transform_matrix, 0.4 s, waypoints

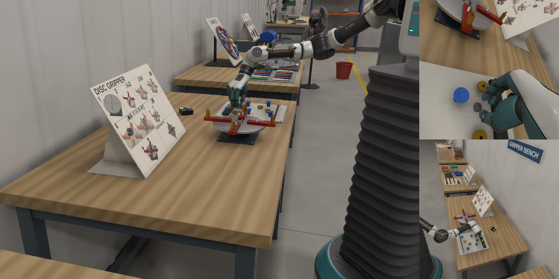R 430 -563 864, 0 0 -100, 93 38 0, 15, tips 15 32 124, 24 62 125, 7 62 125, -10 40 66, -22 39 60. Base. Camera 1262 847 1327, -41 -84 -36, -90 43 1
matrix: -0.378 0.926 -0.001 0.430 0.926 0.378 0.000 -0.563 0.001 -0.001 -1.000 0.864; gripper: 0.015; thumb: 0.015 0.032 0.124; index: 0.024 0.062 0.125; middle: 0.007 0.062 0.125; ring: -0.010 0.040 0.066; little: -0.022 0.039 0.060
base: 0.000 0.000 0.000

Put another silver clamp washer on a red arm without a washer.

matrix: -0.377 0.926 -0.001 0.431 0.926 0.377 0.000 -0.561 0.000 -0.001 -1.000 0.842; gripper: 0.016; thumb: 0.015 0.031 0.124; little: -0.021 0.039 0.059
